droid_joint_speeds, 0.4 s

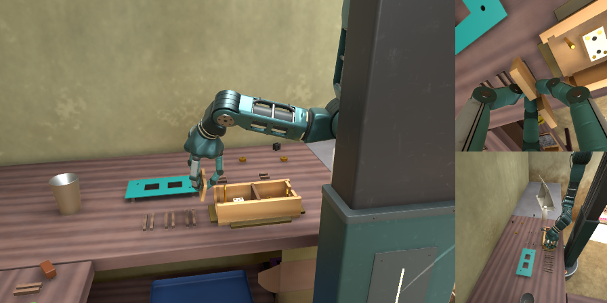R joints -81 -4 109 -33 -70 -125, 193 337 98, 5 15 -99, -86 -50 -12, 6, tips 0 -10 151, 13 8 153, -8 5 152. Torso joints 837. Base. Camera -621 358 534, 91 -11 -39, -13 -99 -3

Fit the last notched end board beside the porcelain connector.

[0.10, 0.09, -0.04, 0.16, -0.43, -0.35, 1.00, 0.000, 0.000, 0.000, 0.000, 0.000, 0.000, 0.000, 0.000, 0.000, 0.000, 0.000, 0.000, 0.000]
